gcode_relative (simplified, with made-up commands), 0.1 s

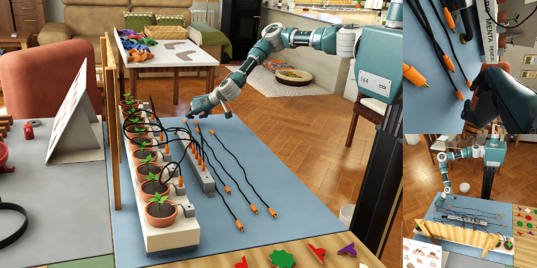R 518 -504 826, -5 -63 -78, 100 -7 -1, 10, tips 17 29 107, 17 65 108, 6 43 74, -10 40 66, -22 39 60. Base. Camera 998 841 1414, -32 -85 -42, -94 33 5

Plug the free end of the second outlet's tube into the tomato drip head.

G91 G1 X-0.3 Y-0.2 Z-5.4 A0.0 B0.0 C0.0 S10.4
